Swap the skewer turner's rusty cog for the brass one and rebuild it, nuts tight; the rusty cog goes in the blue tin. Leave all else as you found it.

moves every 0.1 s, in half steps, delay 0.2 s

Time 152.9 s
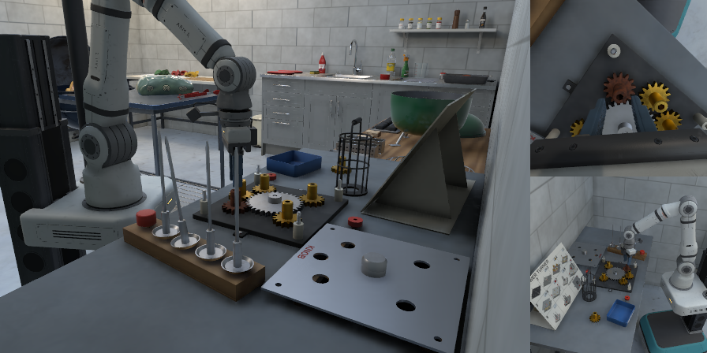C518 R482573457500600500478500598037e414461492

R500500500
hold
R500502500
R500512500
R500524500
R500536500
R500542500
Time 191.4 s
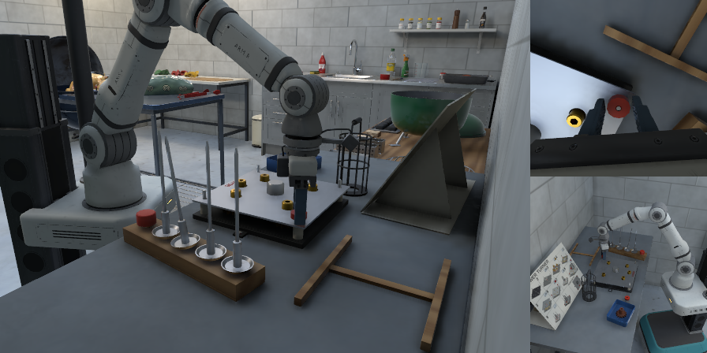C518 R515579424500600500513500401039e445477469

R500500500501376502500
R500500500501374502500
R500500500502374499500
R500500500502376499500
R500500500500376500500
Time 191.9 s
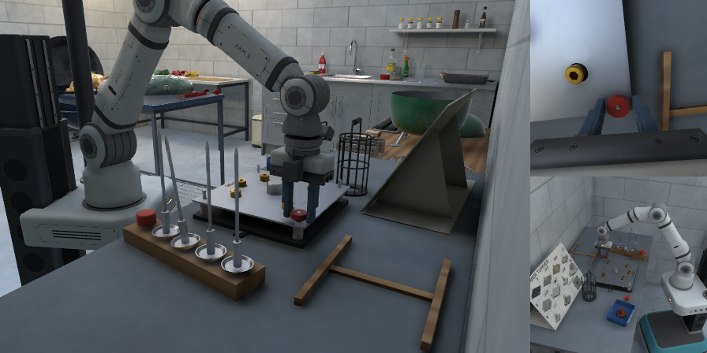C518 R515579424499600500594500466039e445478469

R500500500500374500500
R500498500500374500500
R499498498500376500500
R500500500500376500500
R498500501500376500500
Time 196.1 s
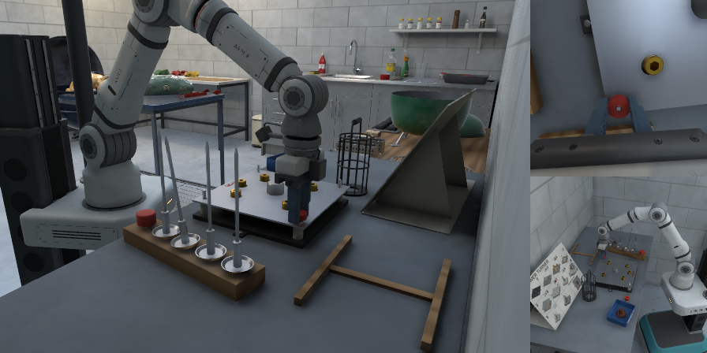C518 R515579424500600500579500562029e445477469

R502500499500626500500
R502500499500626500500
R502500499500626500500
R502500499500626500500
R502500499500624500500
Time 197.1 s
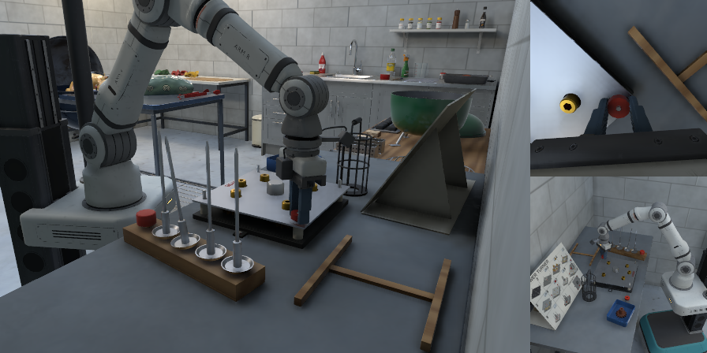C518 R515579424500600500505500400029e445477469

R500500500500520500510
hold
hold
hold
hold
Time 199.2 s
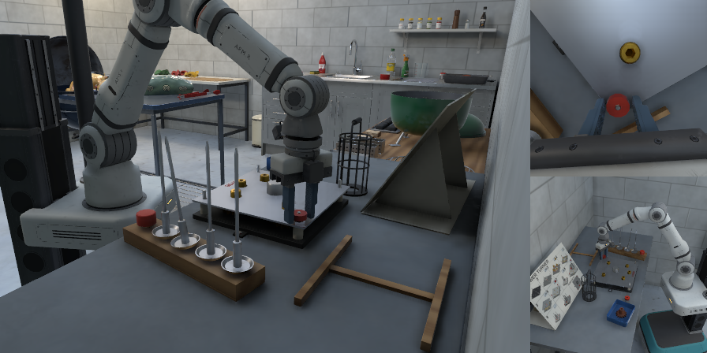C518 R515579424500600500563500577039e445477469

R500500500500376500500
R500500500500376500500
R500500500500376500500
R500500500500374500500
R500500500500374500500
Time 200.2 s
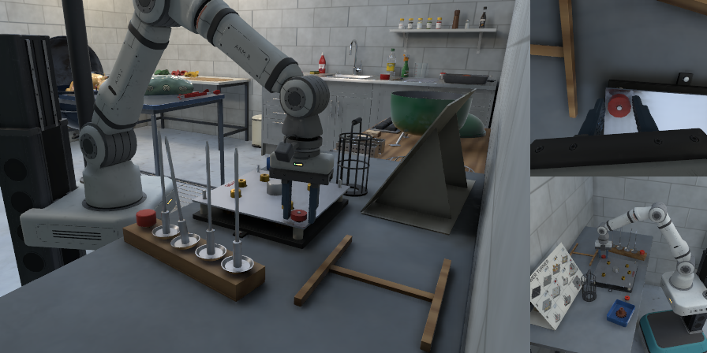C518 R515579424500600500401500513039e446478469

R500500500500414500500
R500500500500450500500
R500500500500482500461
hold
R499500498500500500500
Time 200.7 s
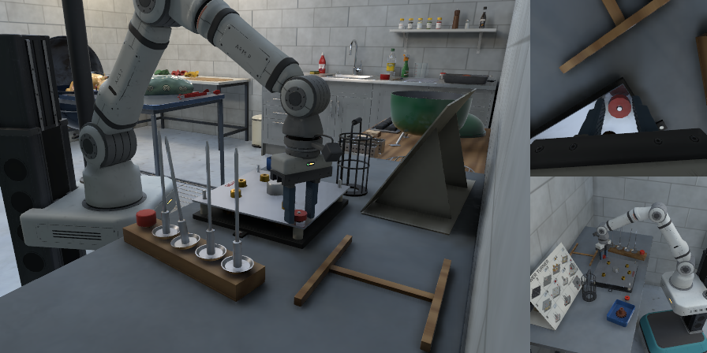C518 R515579424500600500418499443039e446478469

hold
R501498502
hold
hold
hold
R501498502502532499500
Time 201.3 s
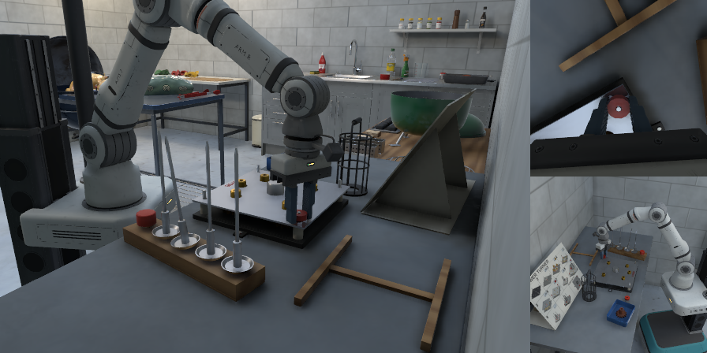C518 R515579424499600500418499443029e446478469

R501498502500568500500
R501498502500598500500
R501498502500614500500
R501498502500624500500
R501498502499626498500
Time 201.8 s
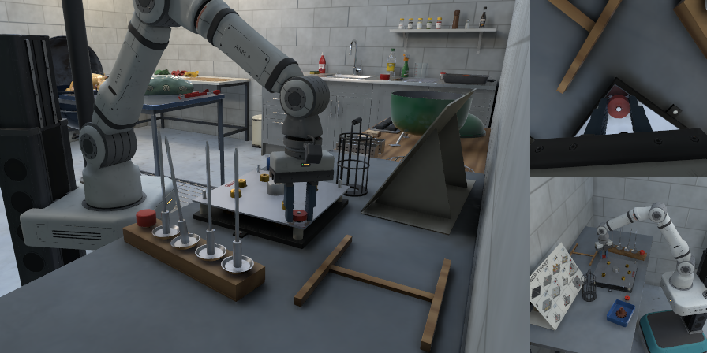C518 R515579424499600500400499501029e446478469

R501498502500626500500
R503498500500626500500
R503498500500626500500
R503498500500626500500
R503498500498626501500
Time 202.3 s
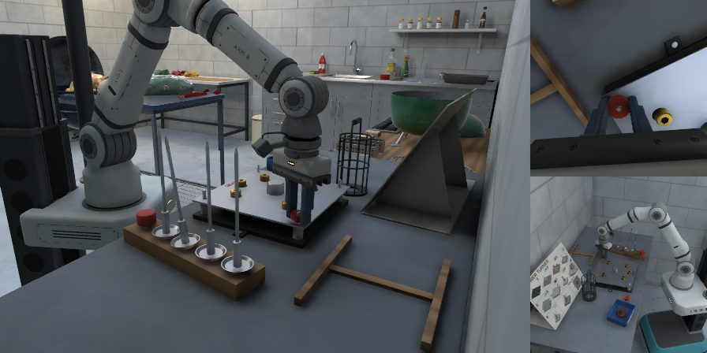C518 R514579424500600500457500590029e445478469

R503498500498626501500
R503498500500626500500
R503498500500626500500
R502498499500626500500
R502498499500626500500
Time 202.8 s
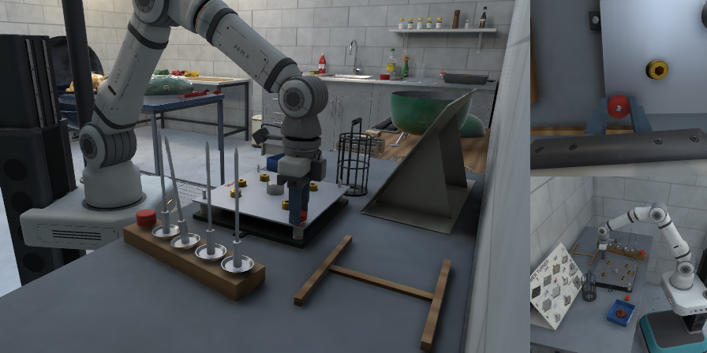C518 R514580424500600500571500571029e445478469

R502498499500626500500
R502498499500626500500
R502498499500626500500
R502498499501628502500
R502498499501626502500
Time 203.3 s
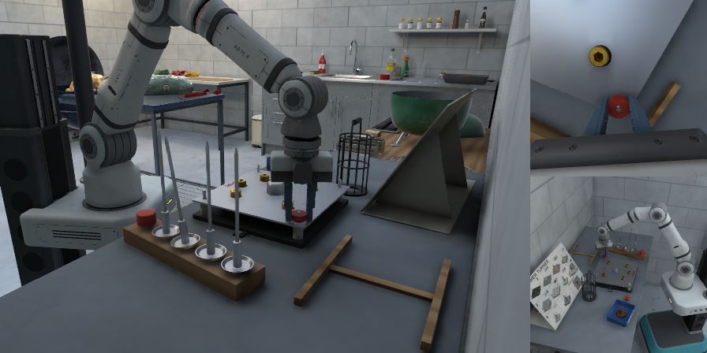C518 R515580424500600500597500478029e445477469

R500498497501626502500
R500498497501624502500
R500498500501622502500
R500498500501608502500
R500498500501588502500
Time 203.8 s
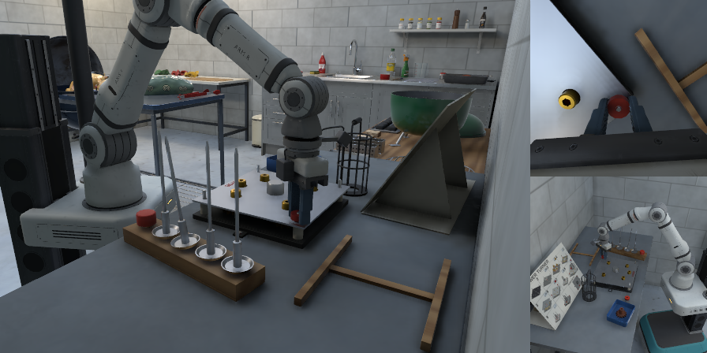C518 R515580424500600500513500401029e445478469

R500498500501552502500
R500498500501520502510
hold
hold
hold
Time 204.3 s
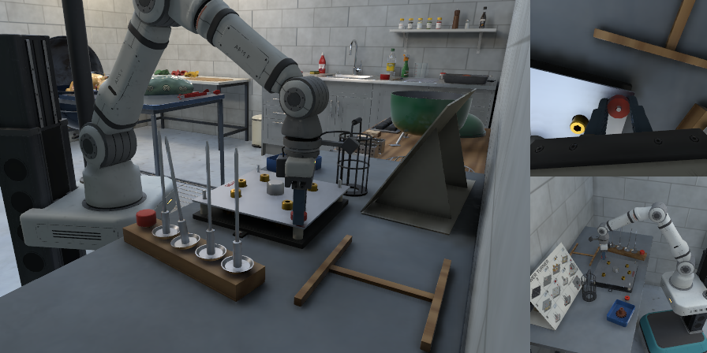C518 R515580424500600499481499402033e446478469

hold
hold
R498500501500468500500
R500500500500432500500
R500500500500402500500
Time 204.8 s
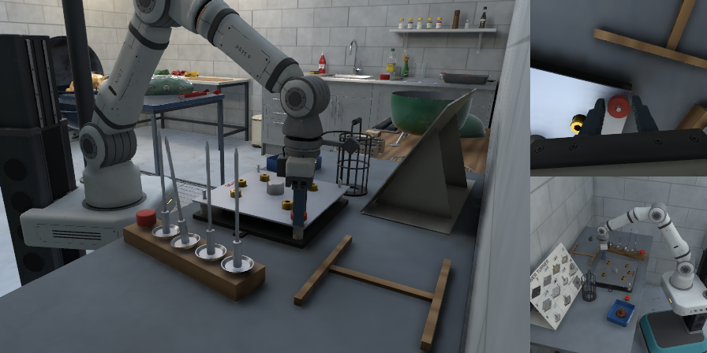C518 R515579424499600500489500401039e446478469

R500500500502386499500
R498500501502378499500
R500500500500374500500
R500500500500374500500
R500500500500376500500
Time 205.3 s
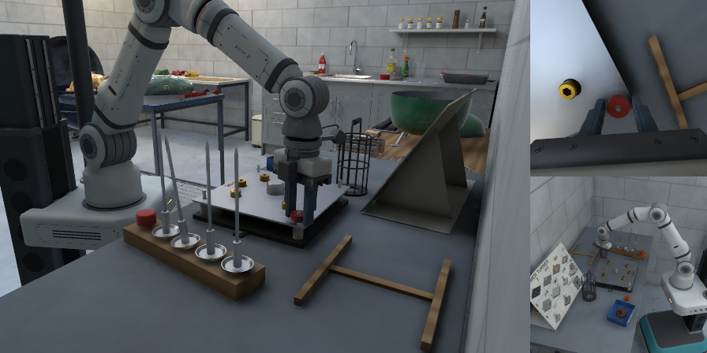C518 R515580424500600500584500446039e446478469

R499498498500376500500
R500498500500374500500
R500500500500374500500
R500500500500376500500
R500500500500376500500
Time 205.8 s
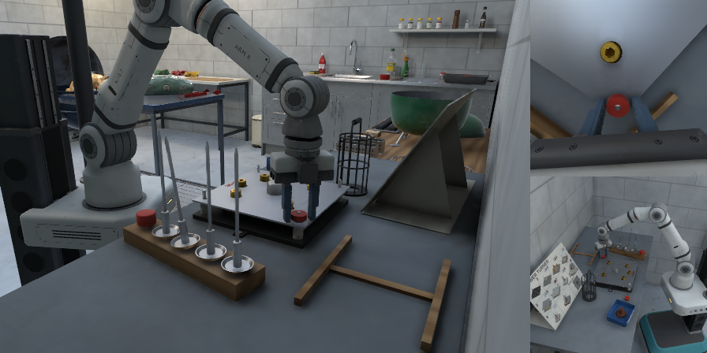C518 R515580424500600500585500552039e446478469

R500500500500376500500
R500500500500374500500
R500498500500374500500
R500498500500376500500
R498500501500376500500
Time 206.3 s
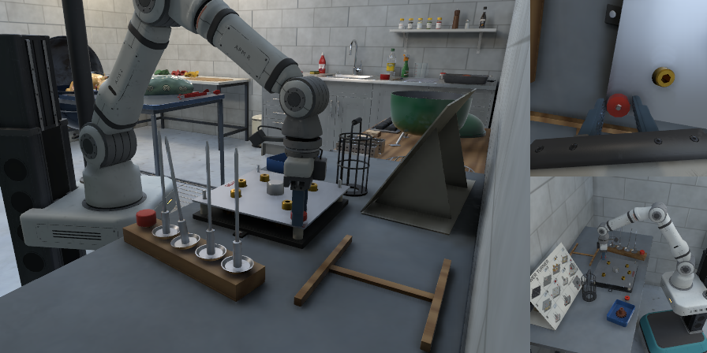C518 R515580424500600500501500600039e446478469

R498500501500376500500
R500500500500376500500
R500500500500374500500
R500500500500374500500
R500500500500376500500
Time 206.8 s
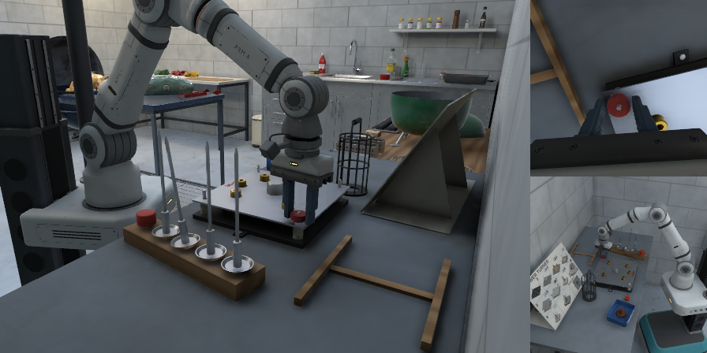C518 R515580424500600500411500545039e446478469

R500500500500378500500
R500500500500392500500
R500498500500414500500
R500498500500450500500
R500500500500480500461
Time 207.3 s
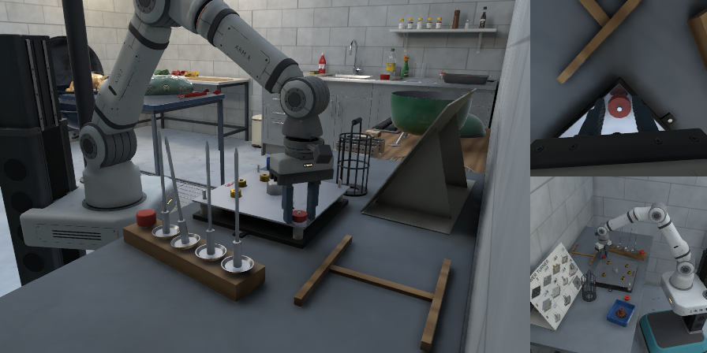C518 R515580424500600500416500446039e446478469

hold
hold
hold
hold
hold
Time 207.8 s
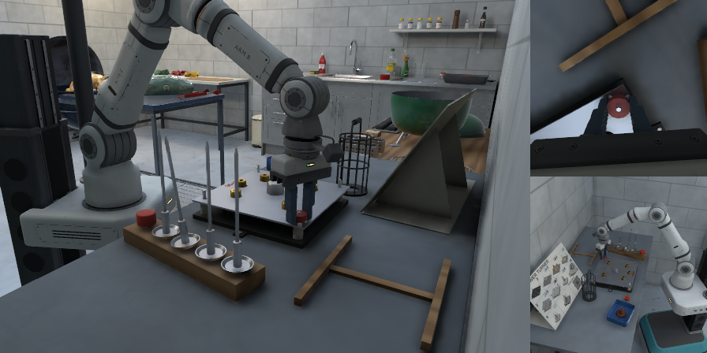C518 R515580424500600500418500443029e446478469

R501498502500534500500
R501500502500568500500
R501500502500598500500
R501500502500616500500
R501500502500624500500
R501500502500626500500
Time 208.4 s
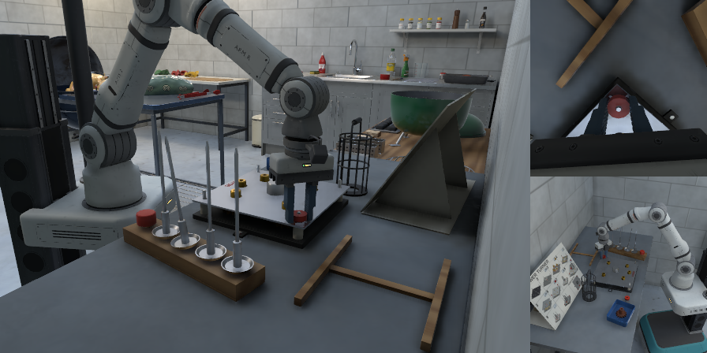C518 R515580424500600500400500501029e446478469

R501500502500628500500
R503500500500628500500
R503500500498626501500
R503500500498626501500
R503500500500628500500
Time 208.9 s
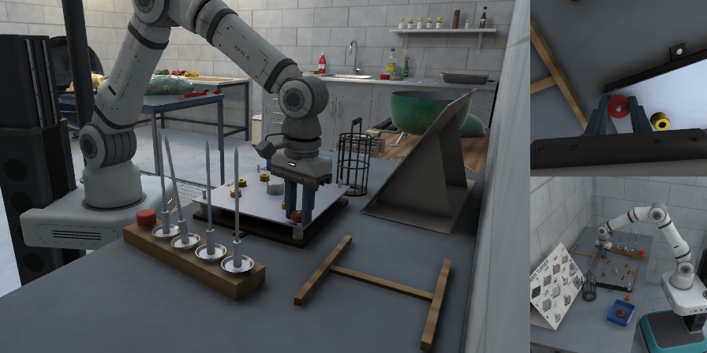C518 R514580424500600500457500590029e446478469

R503500500500628500500
R503500500500626500500
R503500500500626500500
R502500499500628500500
R502500499500628500500
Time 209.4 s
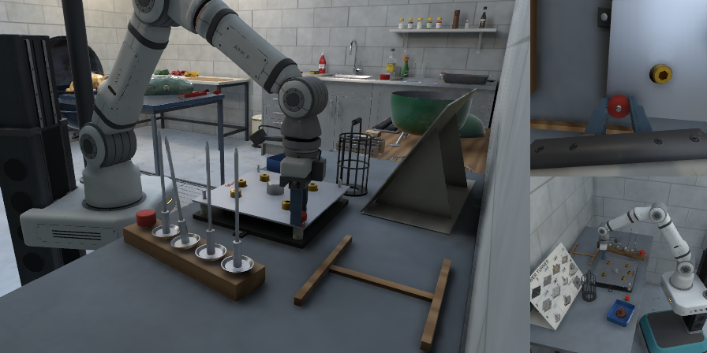C518 R515580424500600500562500578029e445478469

R502500499500626500500
R502500499500626500500
R502500499500626500500
R502500499500628500500
R502500499500626500500
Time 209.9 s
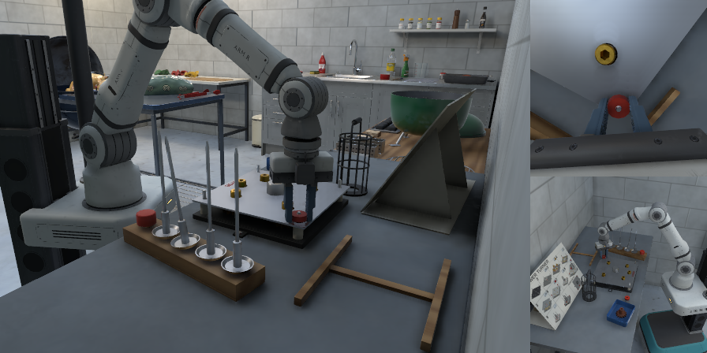C518 R515580424500600500599500489029e445478469

R502500499500626500500
R502500499500626500500
R500500500500622500500
R500500500500608500500
R500500500500586500500
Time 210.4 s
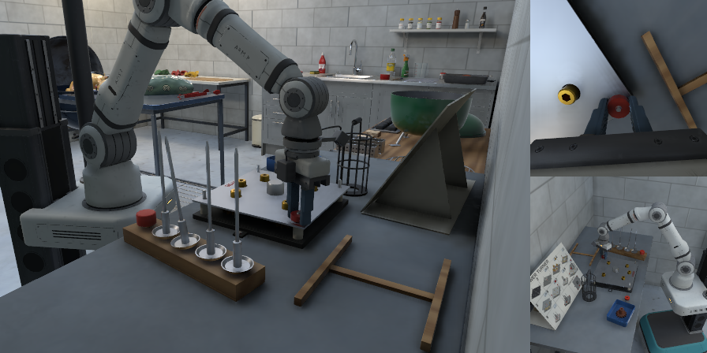C518 R515580424500600500533500406029e446478469

R500500500500550500500
R500500500500520500510
hold
hold
hold
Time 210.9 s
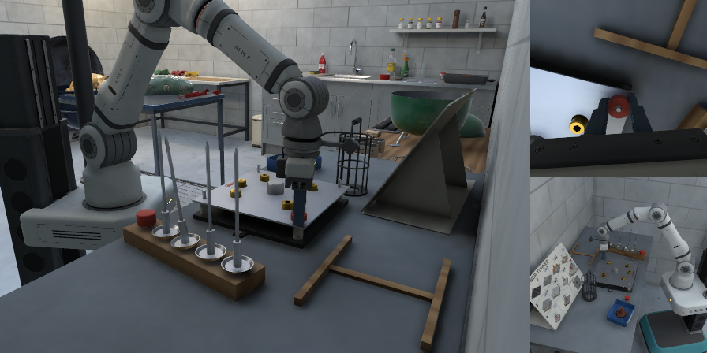C518 R515580424500600500482500402038e446478469

hold
hold
R500498500500470500500
R500498500500436500500
R500500500500408500500
R500500500500394500500
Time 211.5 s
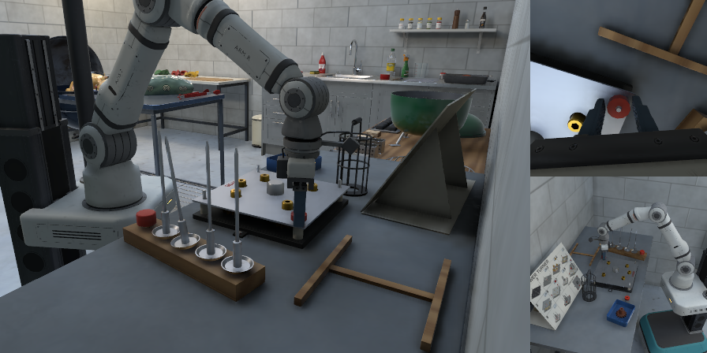C518 R515580424500600500511500401039e446478469

R500500500500386500500
R500500500500384500500
R500500500501384502500
R500500500501384502500
R500500500500384500500
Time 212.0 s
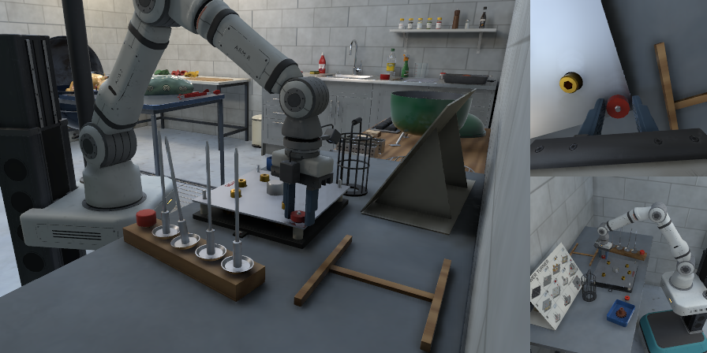C518 R515580424500600500586500448039e446478469

R498498501502384499500
R498498501500384500500
R499500498500384500500
R500500500500382500500
R500500500500382500500
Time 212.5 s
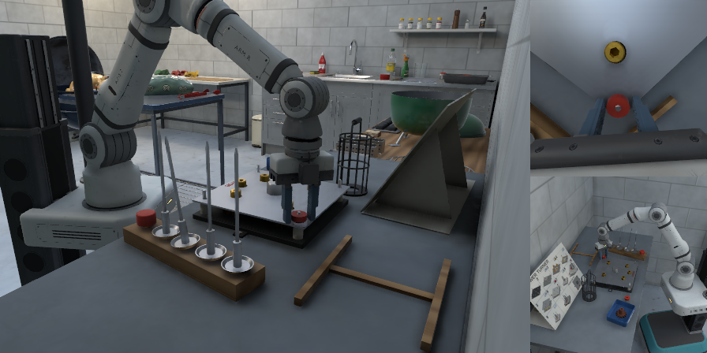C518 R515580424500600500588500548039e446478469

R500500500500384500500
R500500500500384500500
R500500500500384500500
R500498500500384500500
R500498500500384500500
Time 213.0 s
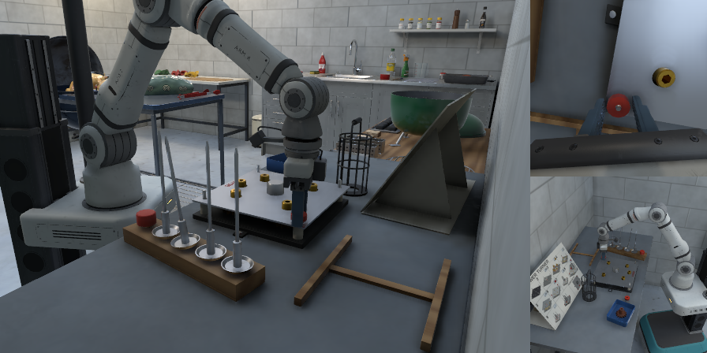C518 R515580424500600500503500600039e446478469

R500500500500384500500
R500500500500384500500
R500500500500386500500
R500500500500400500500
R500500500500420500500
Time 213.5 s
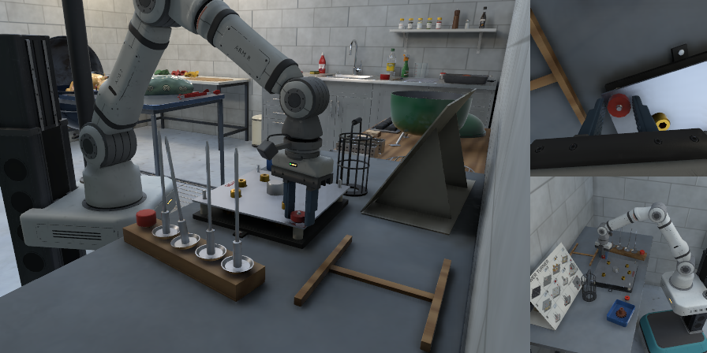C518 R515580424500600500411500545039e446478469

R500498500500452500500
R498498501500482500461
hold
R500500500
hold
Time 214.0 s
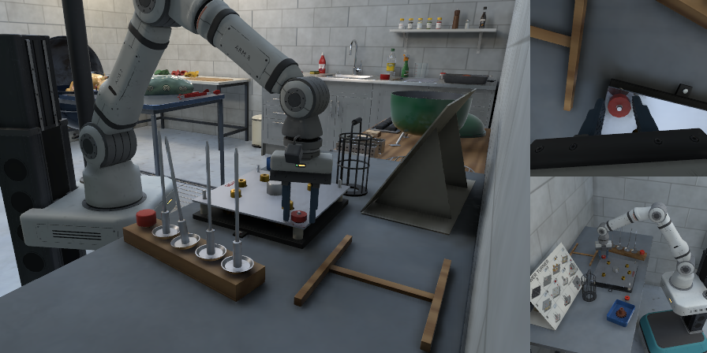C518 R515580424500600500402500518034e446478469

hold
hold
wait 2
R502500499500530500500
R502500499500564500500
R502500499500592500500
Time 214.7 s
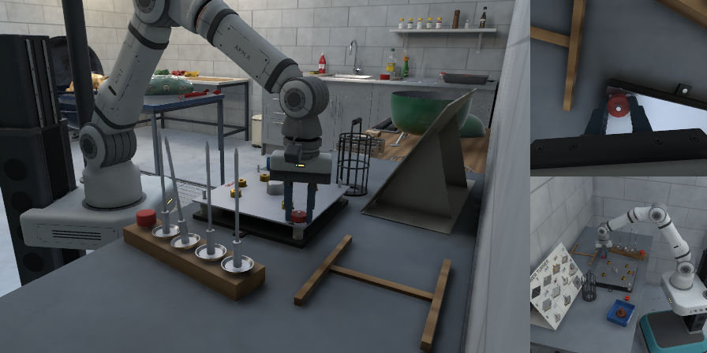C518 R515580424500600500403500525029e446478469

R502500499500608500500
R502500499500616500500
R502500499500620500500
R500500500500620500500
R500500500500618500500
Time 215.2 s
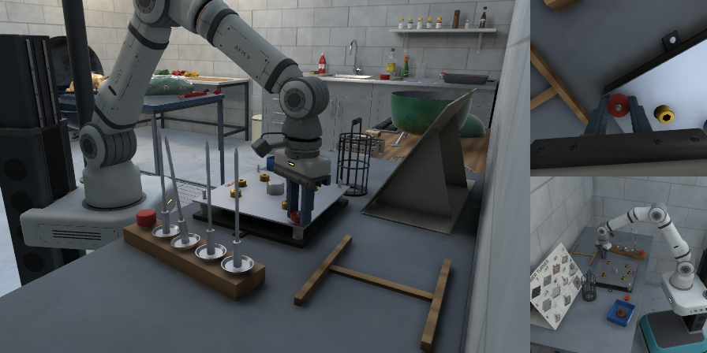C518 R515580424500600500462500593029e446478469

R500500500500618500500
R500500500500618500500
R500500500500618500500
R500500500500618500500
R500500500500618500500
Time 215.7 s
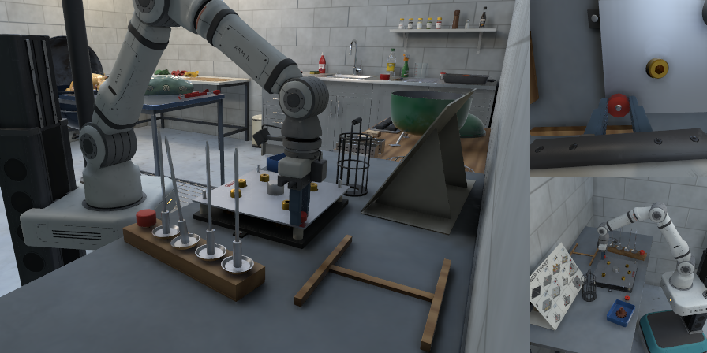C518 R515580424500600500570500571029e446478469

R501500502501614502500
R501500502501600502500
R501500502501586502500
R501500502501578502500
R501500502501572502500
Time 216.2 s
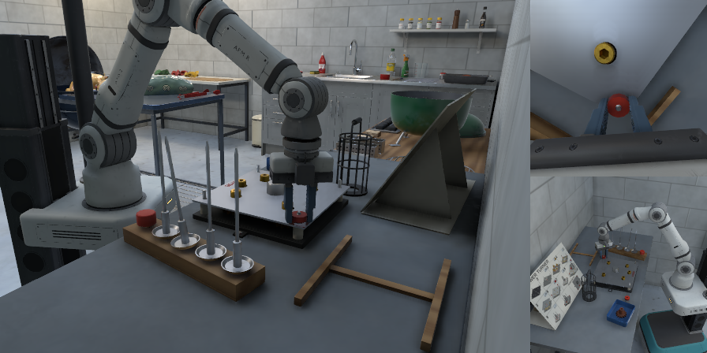C518 R515580424500600500599500489029e445478469

R501500502501566502500
R501500502500562500500
R501500502500552500500
R503500500500540500500
R503500500500524500500
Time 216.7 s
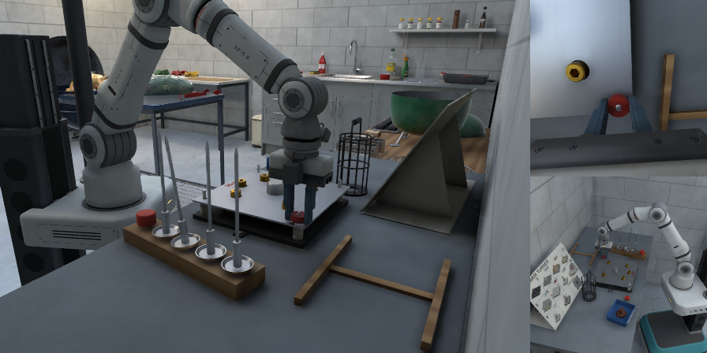C518 R515580424500600500583500444029e445478469

R503500500500512500500
hold
hold
R500500500500500500500
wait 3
R500500500500500500512
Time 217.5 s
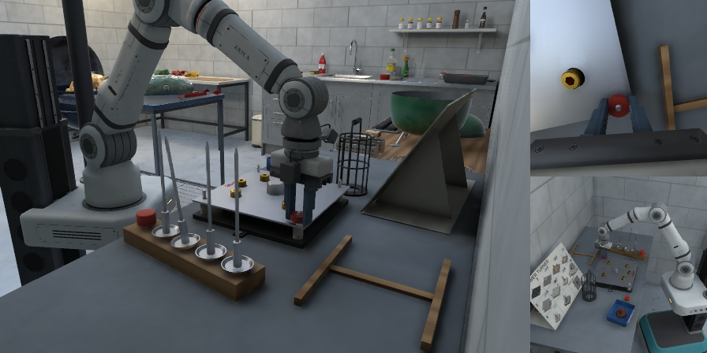C518 R515580424500600500578500437029e446478469

hold
hold
hold
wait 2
R500480500500504500500
R501460504500500500500
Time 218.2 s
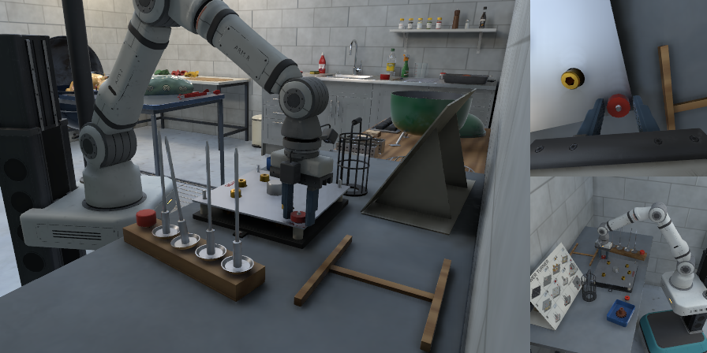C518 R515580424500600500578500437041e446478469

R498446518500482500500
R496448537500460500500
R490458570500438500500
R488468598500424500500
R485476615501416502500
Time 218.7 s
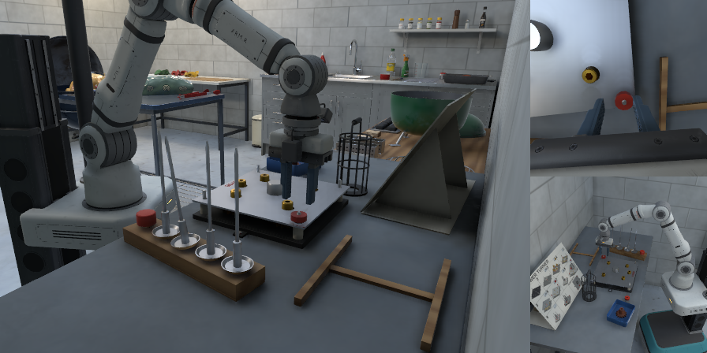C518 R514569431500600500591500458041e440473475

R485484618501412502500
R484490621502412499500
R484494624502412499500
R483498622501412502500
R485500618501414502500
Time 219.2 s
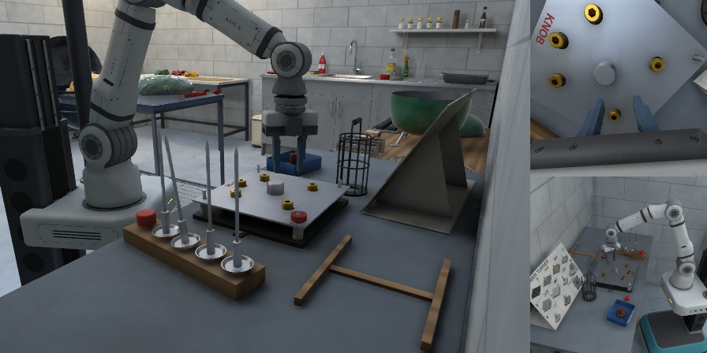C518 R510565466500600499591500541041e430466489

R487502617501414502500
R484506616502412499500
R485512615502412499500
R485516615501412502500
R486526612501412502500
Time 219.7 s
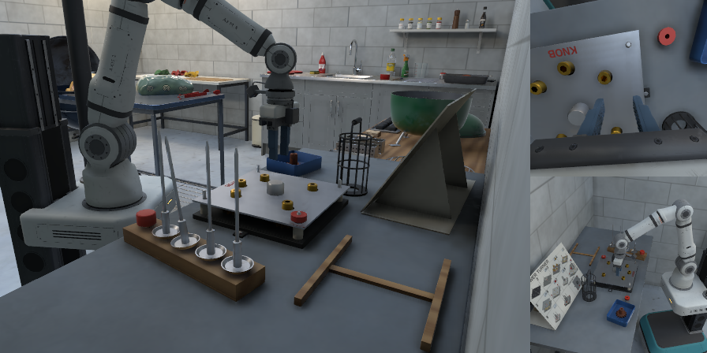C518 R506566496500600499535501594041e424463499

R487538607501414502500
R490552587502420499500
R493562566503428500500
R495556538503448500500
R499540516500468500500
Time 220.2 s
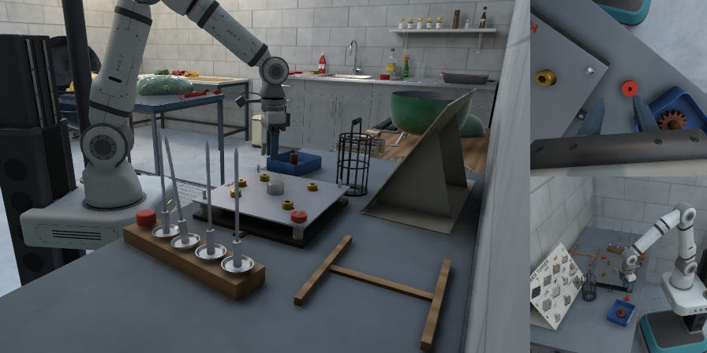C518 R503577518500600499470501595041e428465506

R501522504500482500500
R500510500
R500504500502498499500
hold
R500500500500500500500
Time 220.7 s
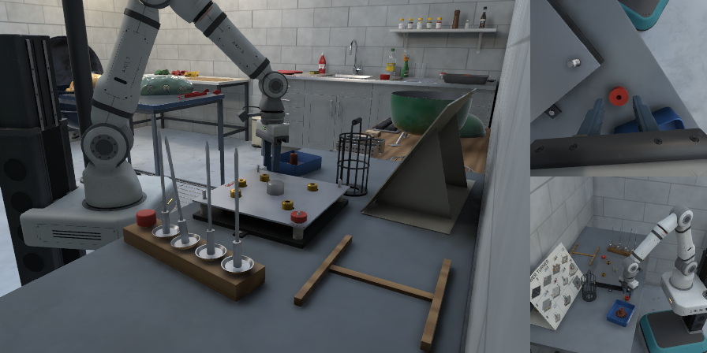C518 R503583520500600500454500589041e432466507

hold
R500502500
R500516500
R500532500500498500500
R502540499500496500500
R503536500
R500522500
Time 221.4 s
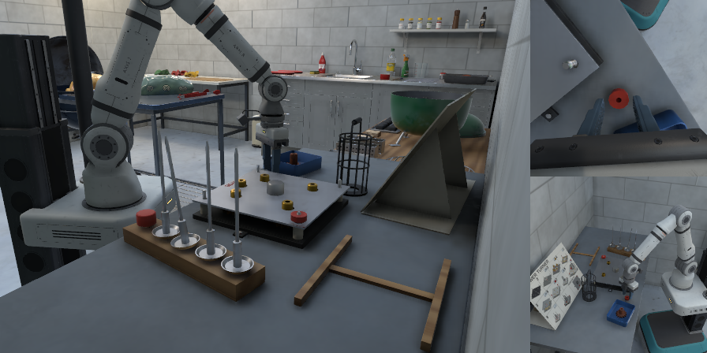C518 R503588520500600500453500588041e435467508

hold
hold
R500498500500500500460
hold
hold
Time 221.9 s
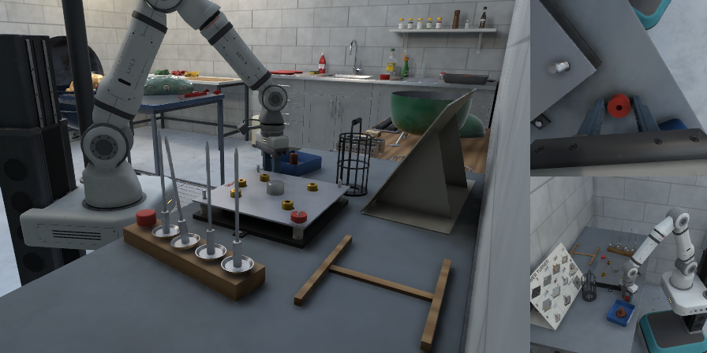C518 R503591520500600500453500588041e437468508

hold
hold
hold
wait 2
R500494500
R500486500500494500500
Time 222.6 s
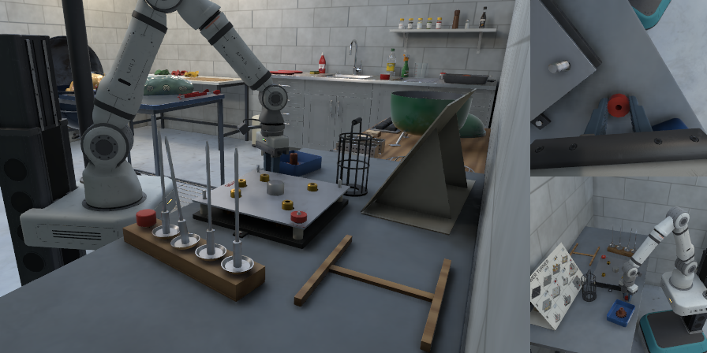C518 R503591520500600500453500588029e437468508

R497468495500470500500
R494452487500442500500
R488440479500422500500
R485438471500412500500
R483438468500410500500
